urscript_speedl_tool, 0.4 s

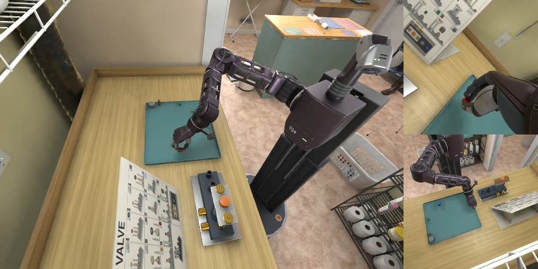R -26 643 467, -1 100 0, -96 0 -29, 9, tips 13 28 104, 20 49 105, 5 50 106, -8 36 48, -18 35 43. Base. Camera 723, 7 76 65, 100 -9 0

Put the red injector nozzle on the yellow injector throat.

speedl(in_tool([0.217, -0.095, -0.060, -0.01, 0.00, -0.25]), a=5)
rq_move(255)
set_thumb([0.000, 0.000, 0.000])
set_index([0.000, 0.000, 0.000])
set_middle([0.000, 0.000, 0.000])
set_ring([0.000, 0.000, 0.000])
set_little([0.000, 0.000, 0.000])
set_base([0.000, 0.000, 0.000])
